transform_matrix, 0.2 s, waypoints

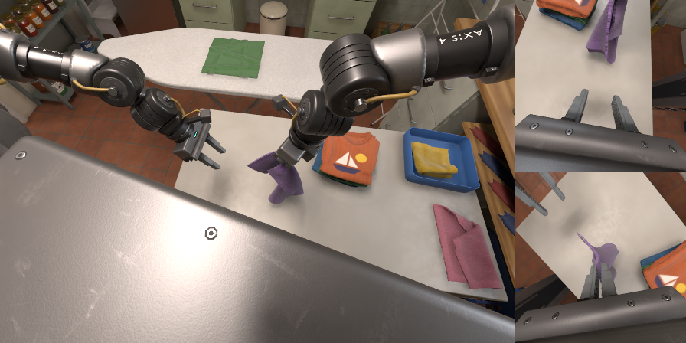R 395 60 1036, 7 25 -96, 96 -27 0, 6. L 360 241 974, 9 -57 -82, -99 -15 0, 44. Base. Camera 108 23 1529, 41 16 -90, 36 -93 0
right matrix: 0.264 0.962 0.067 0.395 0.928 -0.272 0.254 0.060 0.263 -0.004 -0.965 1.036; gripper: 0.006
left matrix: 0.124 -0.988 0.088 0.360 -0.811 -0.152 -0.566 0.241 0.572 -0.001 -0.820 0.974; gripper: 0.044
base: 0.000 0.000 0.000

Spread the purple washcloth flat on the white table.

right matrix: 0.263 0.963 0.067 0.395 0.929 -0.271 0.254 0.060 0.262 -0.004 -0.965 1.037; gripper: 0.007
